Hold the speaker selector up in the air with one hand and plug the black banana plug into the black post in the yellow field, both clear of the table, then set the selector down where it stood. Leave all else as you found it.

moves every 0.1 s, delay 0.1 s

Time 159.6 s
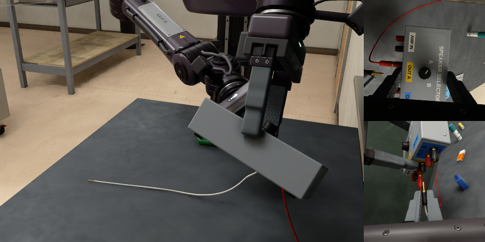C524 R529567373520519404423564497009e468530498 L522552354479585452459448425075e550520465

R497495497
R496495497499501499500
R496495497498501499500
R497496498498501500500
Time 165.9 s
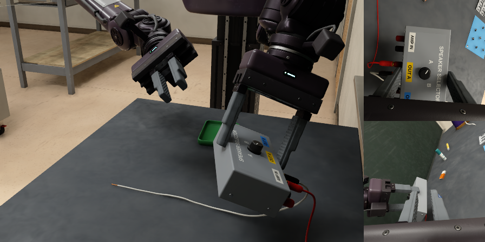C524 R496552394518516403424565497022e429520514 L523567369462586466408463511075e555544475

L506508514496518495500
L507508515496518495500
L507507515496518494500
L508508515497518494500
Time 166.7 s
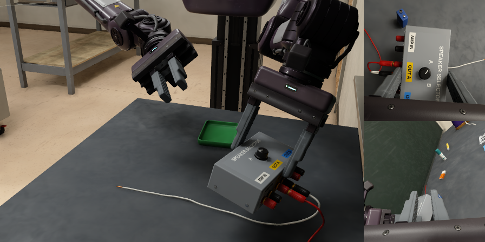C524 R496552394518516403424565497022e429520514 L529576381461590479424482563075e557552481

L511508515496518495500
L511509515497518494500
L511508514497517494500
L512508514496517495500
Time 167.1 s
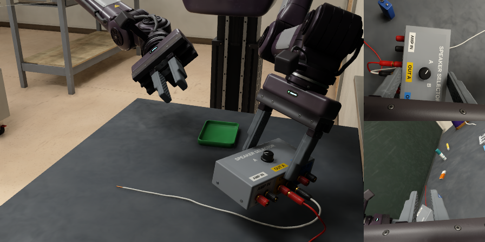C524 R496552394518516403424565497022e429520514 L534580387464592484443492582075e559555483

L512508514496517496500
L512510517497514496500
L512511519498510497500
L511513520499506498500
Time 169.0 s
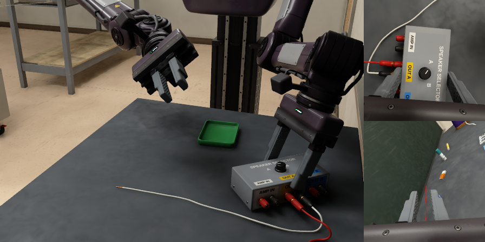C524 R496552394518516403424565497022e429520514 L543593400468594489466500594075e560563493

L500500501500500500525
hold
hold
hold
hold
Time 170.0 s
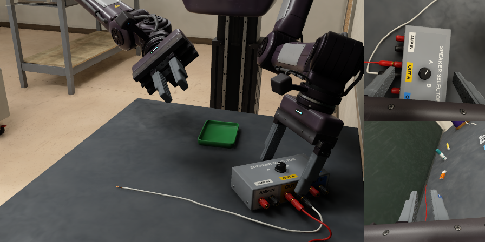C524 R496552394518516403424565497022e429520514 L543593400467594489467500594100e560563493

L500484501
L500476501
L500470501
L500468501
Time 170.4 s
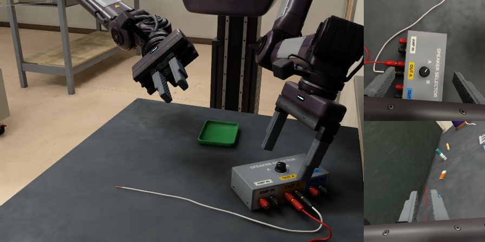C524 R496552394518516403424565497022e429520514 L543583399467594488466500594100e558561491

L500473502
R500499501 L500480502
L500488501
L500494501
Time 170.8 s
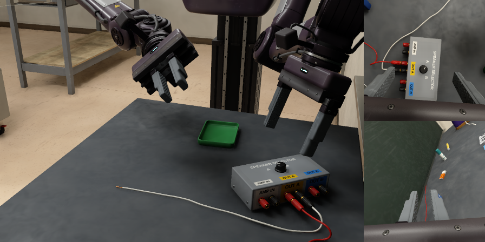C524 R496552394518516403424565497022e429520514 L543574400467594489466500594100e557558489

hold
hold
hold
hold
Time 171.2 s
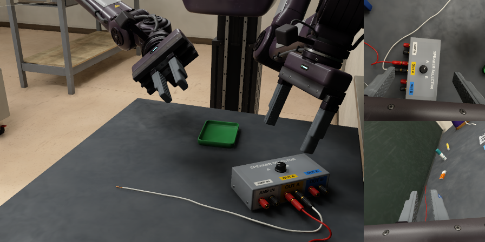C524 R496552394518516403424565497022e429520514 L543574400467594489467500594100e557558489

hold
hold
hold
hold
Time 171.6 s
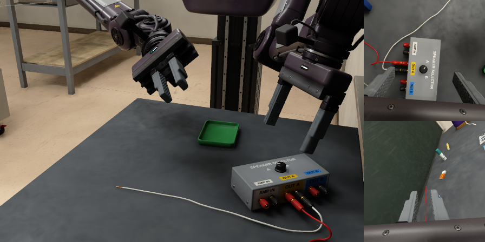C524 R496552394518516403424565497022e429520514 L543574400467594489467500594100e557558489

done
